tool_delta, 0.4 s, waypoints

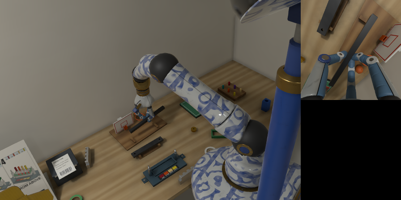R -153 914 978, -5 100 -5, -60 1 80, 7, tips 0 -18 147, 6 6 144, -7 6 144. Base. Camera 1002, -9 63 77, 99 15 0

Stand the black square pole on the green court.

R440503472503465504493t500519490i492485492m506487494 B501500500
